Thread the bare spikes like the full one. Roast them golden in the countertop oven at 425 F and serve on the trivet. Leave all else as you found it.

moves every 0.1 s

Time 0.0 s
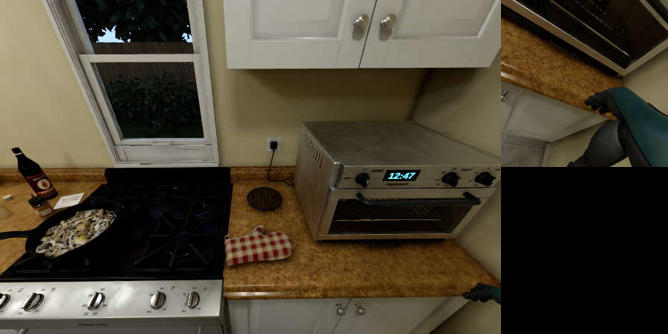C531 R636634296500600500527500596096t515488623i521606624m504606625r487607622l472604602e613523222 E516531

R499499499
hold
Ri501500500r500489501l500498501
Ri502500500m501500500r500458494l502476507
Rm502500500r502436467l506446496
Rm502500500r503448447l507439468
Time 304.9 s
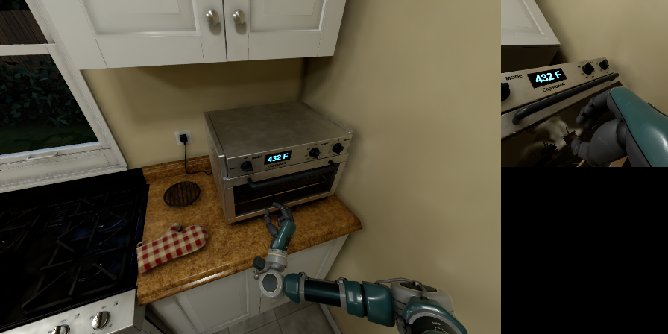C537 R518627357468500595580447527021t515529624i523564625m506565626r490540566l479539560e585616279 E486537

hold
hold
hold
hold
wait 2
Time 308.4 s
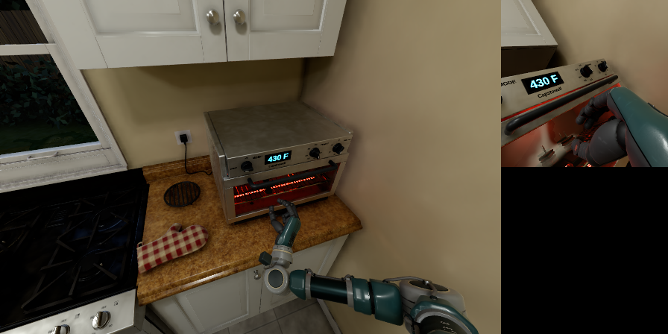C537 R524624358468500595581449528021t515529624i523564625m506565626r490540566l479539560e588614279 E486537

R534473511499500503500e528471499
R537470512499500503500e529466499
R538470513499500504500
R538470513499500504500
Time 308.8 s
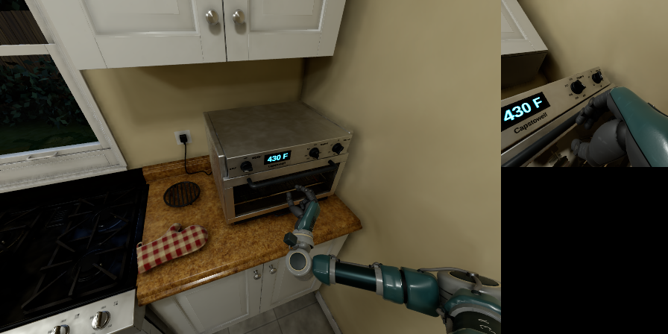C537 R537613363467500595583453529021t515529624i523564625m506565626r490540566l479539560e599601277 E486537

R537470513499501504500
R537469513499501503500
R536470515499500503500
R534472519499500504500
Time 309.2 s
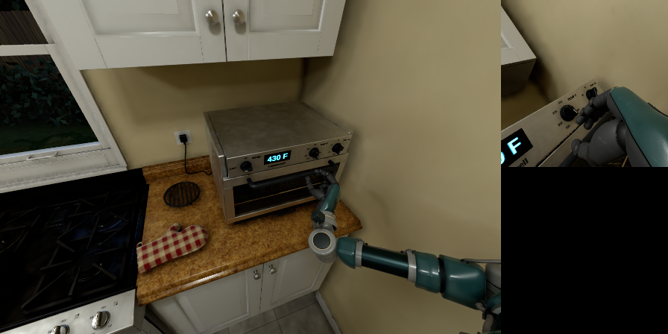C537 R554600370467500595586458530021t515529624i523564625m506565626r490540566l479539560e608587274 E486537

R529476522498500504500
R521481522499500503500
R514487518499501502500
R507493510
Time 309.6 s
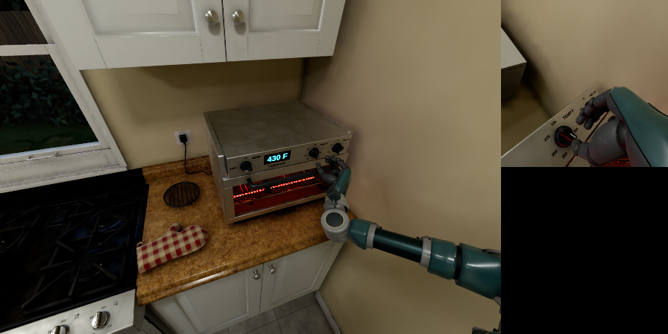C537 R562593379468500595588462530021t515529624i523564625m506565626r490540566l479539560e611581273 E486537

hold
R499499498500500500500
hold
R498500500
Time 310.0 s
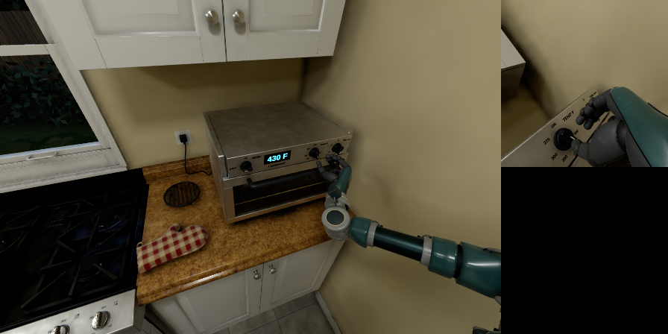C537 R563593379468500595588463530021t515529624i523564625m506565626r490540566l479539560e611580273 E486537

R496500506
R494499512
R493499514
R494499513
